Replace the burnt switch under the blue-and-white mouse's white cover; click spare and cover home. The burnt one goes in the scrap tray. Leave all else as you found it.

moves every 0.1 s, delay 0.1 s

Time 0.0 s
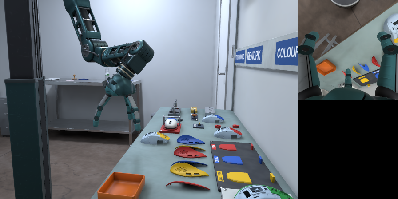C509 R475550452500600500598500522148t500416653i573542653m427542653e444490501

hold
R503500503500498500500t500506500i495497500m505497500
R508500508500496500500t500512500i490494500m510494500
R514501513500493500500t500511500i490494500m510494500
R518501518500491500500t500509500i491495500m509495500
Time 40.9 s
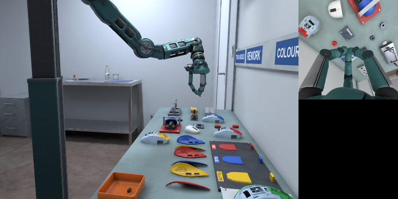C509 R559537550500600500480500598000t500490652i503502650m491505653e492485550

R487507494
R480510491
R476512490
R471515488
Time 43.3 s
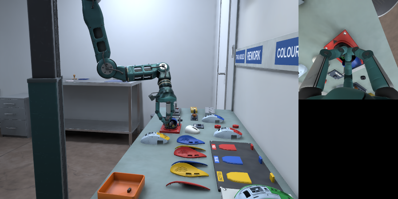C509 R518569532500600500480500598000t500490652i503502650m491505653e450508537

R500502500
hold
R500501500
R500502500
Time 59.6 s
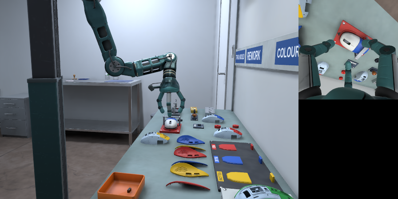C509 R524556532507600502518497598076t500454653i540523652m460523652e459506538

R500490500
hold
hold
hold
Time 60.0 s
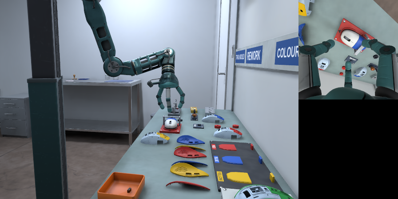C509 R524552532510599502518496598076t500454653i540523652m460523652e457506538

hold
hold
hold
hold
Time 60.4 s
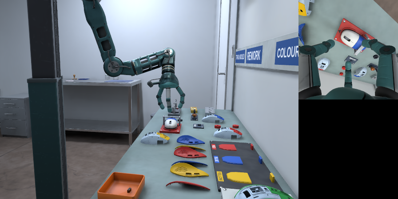C509 R524552532510599502518496598076t500454653i540523652m460523652e458506538

hold
hold
hold
hold
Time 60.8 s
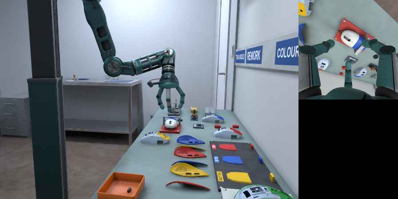C509 R524552532510599502518496598076t500454653i540523652m460523652e458506538

done
